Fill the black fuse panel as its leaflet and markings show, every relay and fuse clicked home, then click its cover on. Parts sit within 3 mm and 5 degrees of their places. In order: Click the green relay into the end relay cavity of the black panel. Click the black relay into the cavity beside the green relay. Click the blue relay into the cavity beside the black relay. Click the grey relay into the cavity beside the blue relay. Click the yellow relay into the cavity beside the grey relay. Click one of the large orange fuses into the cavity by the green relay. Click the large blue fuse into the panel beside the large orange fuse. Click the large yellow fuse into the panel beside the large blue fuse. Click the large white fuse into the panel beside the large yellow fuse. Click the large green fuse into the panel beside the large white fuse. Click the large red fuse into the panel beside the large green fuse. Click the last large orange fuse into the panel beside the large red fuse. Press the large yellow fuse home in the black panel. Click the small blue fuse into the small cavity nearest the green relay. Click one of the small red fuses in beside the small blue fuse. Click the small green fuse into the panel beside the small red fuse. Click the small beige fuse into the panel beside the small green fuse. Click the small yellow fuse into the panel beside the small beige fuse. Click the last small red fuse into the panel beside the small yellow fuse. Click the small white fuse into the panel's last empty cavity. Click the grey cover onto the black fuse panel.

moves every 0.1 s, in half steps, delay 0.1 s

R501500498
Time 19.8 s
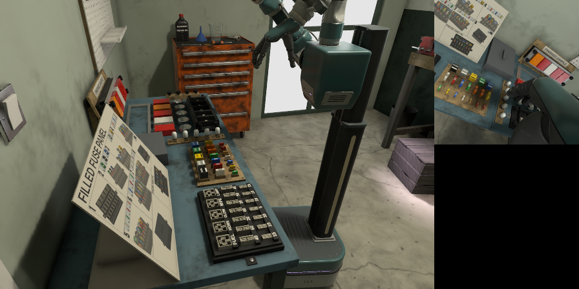C530 R545555471500600501400500495096t515488623i521606624m504606625r487607622l472604602e540500548

B500500503
B500500510
B499500521
B499501533
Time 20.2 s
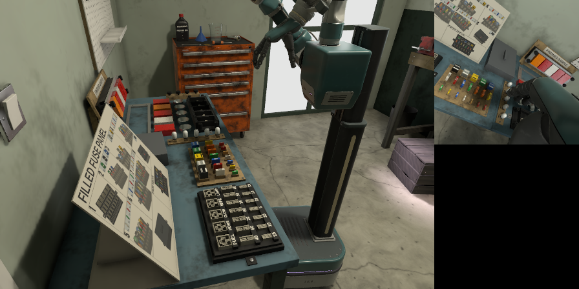C530 R546555470500600501400500493096t515488623i521606624m504606625r487607622l472604602e539500547

B499501543
B498501551
B498501559
B498501566
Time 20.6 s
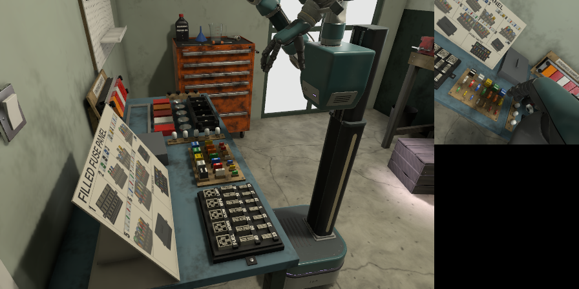C530 R553555461500600501402500480096t515488623i521606624m504606625r487607622l472604602e536500538

R504500498 B498501572
B497501576
B497501579
B497501580
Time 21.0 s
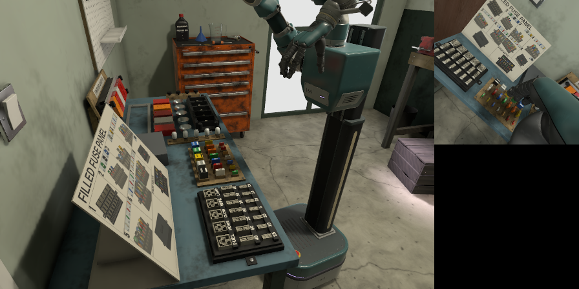C530 R566555448500600501409500459096t515488623i521606624m504606625r487607622l472604602e532500521

B497501580
B497501579
B498501576
B498501571
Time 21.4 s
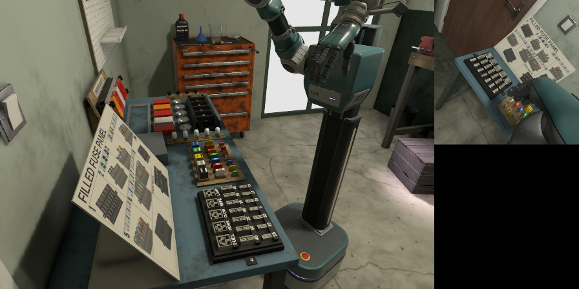C530 R583555438500600501421500438096t515488623i521606624m504606625r487607622l472604602e533500501

B498501566
B498501559
B498501551
B498501542
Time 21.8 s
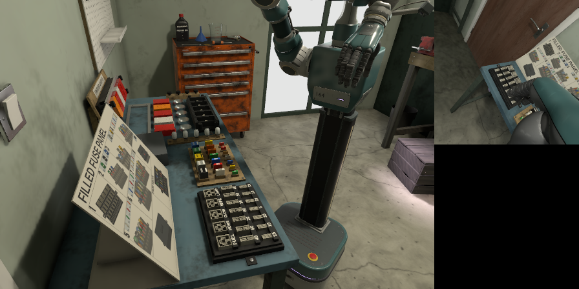C530 R598555433500600501434500424096t515488623i521606624m504606625r487607622l472604602e537500485

B499501532
B500500521
B500500511
hold
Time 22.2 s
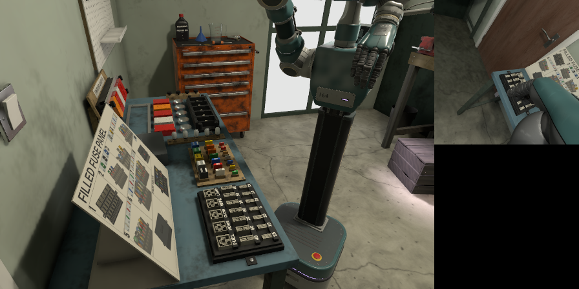C530 R605555432500600501441500419096t515488623i521606624m504606625r487607622l472604602e541500477

hold
B500500500
Rm500498500
Ri498500500m500481499r500489501l500498501
Ri496500500m500456485r500458494l502476507
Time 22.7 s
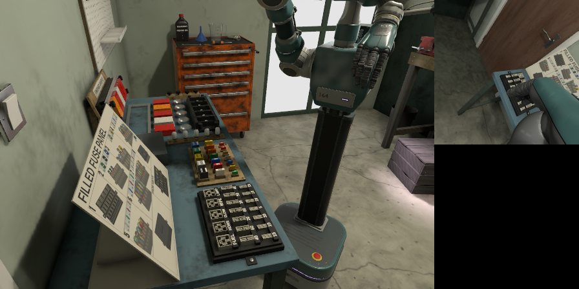C530 R605555432500600501441500419096t515488623i521606624m504606625r487607622l472604602e541500476

Ri495500500m502444462r502436467l506446496
Rm502458456r503448447l507438468
Ri498500500m502481468r502475456l504462454
Rl502488462
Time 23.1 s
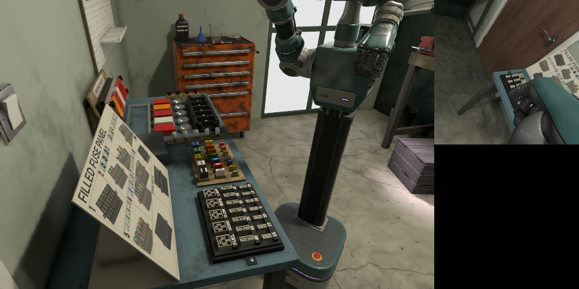C530 R605555432500600501441500419073t515488623i516605624m505548592r489543592l477551598e541500476

Rm500499494l500500484
Ri500499500m500500495r500501495l501500494
R489500504t500506501i499494501e491496513
R471500509t500511501i499489501e477490536
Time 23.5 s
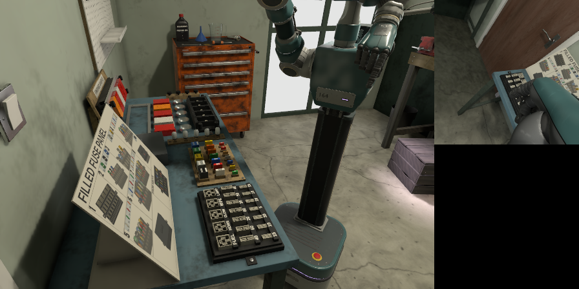C530 R605555432500600501442500419071t515488623i516605624m506543576r490539570l479539561e541500476

R448498513t500512501i500485501e459494547
R432498517500502500500t500513500i500486500e442510548
R416500520500506500500t500513500i500487500e430522550
R405500523500510500500t500513500i500488500e424528556
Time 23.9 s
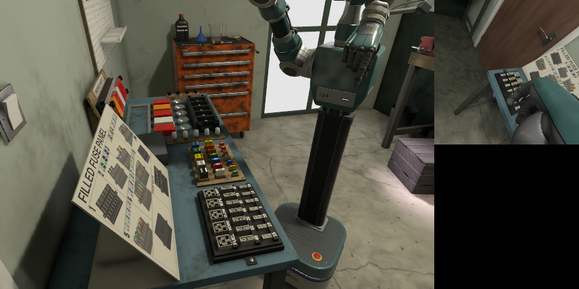C530 R595555434500600501441500419050t515501624i515589625m506543574r490540566l479539559e533500485

R398500525500512500500t500513500i500488500e425534562
R398500525500512500500t500512500i500495500e431538567
R399500523500512503500t500508500i500495500
R399498523500514503500t500501500i500496500
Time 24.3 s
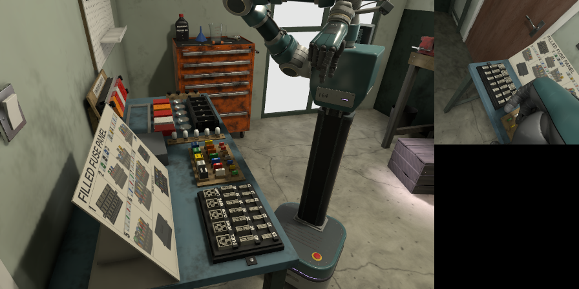C530 R573556439501600500435501424028t515517624i515575625m506543574r490540566l479539559e516507498

R398498522502514501500t500506499i501487498m500500498r500500497l500501498
R397500524500514500500t500499500i500499500m500500501r500500499l500500501
R397500524499514502500t500508499i500494499m500500499r500501499l500500499
R398500525500512503500t500499500i499505501m500500501r500500501l500500501e469548574
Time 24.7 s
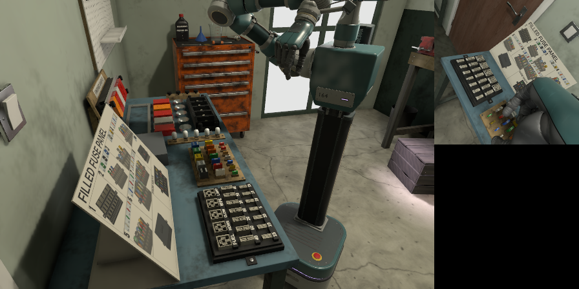C530 R550555444501600500427501431018t515522624i516567624m506543573r490540565l479539558e505517514

R399500523502512501500
R399498523499514502500r500500501
R398498522499514502500i500502500
R398498522500514503500
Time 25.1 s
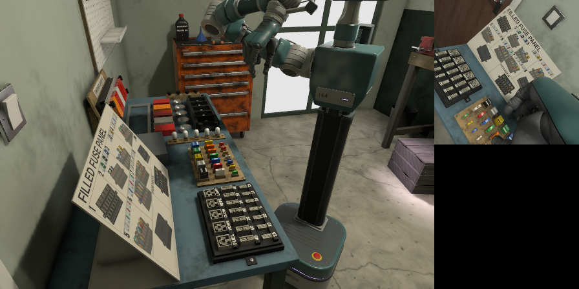C530 R527556449501600500421501439021t515522624i515572625m506543574r490540566l478539559e499528528

R398500525500514503500
R398500525499514502500e498536551
R398500525500512500500
R399500523499512502500
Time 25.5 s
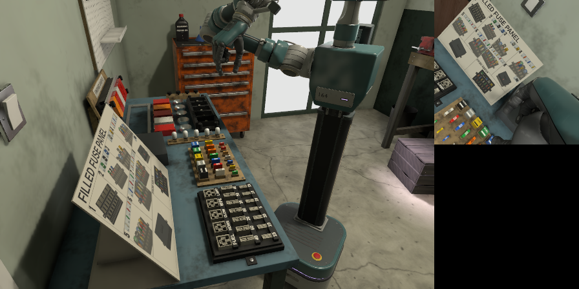C530 R505556454500600500415501447021t515521624i515573625m506543574r490540566l478539559e497537539

R406518522500514503500
R418544518500514503500
R444570512499514502500
R472592507499514502500
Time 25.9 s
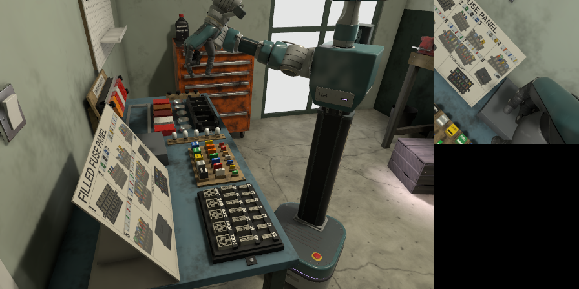C530 R484560459500600501411501455021t515521624i515573625m506543574r490540566l478539559e496544545

R495604503502514501500
R503606500500512500500
R504606498499512502500
R503606500499514502500
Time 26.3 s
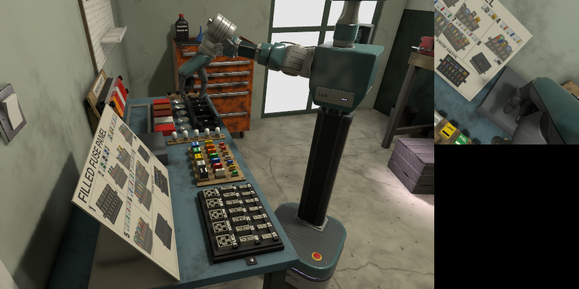C530 R480581460500600501407501464021t515521624i515573625m506543574r490540566l478539559e496552549

R503606500500514500500
R504606501500514500500e498514499
R503598503500510500500
R503584500500506500500
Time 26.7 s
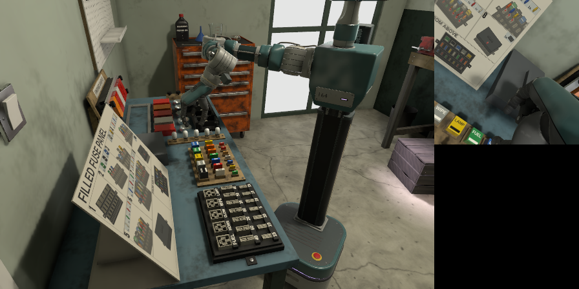C530 R480605460500600500403500474021t515521624i515573625m506543574r490540566l478539559e496557549

R503568500
R503550500
R504530501
hold
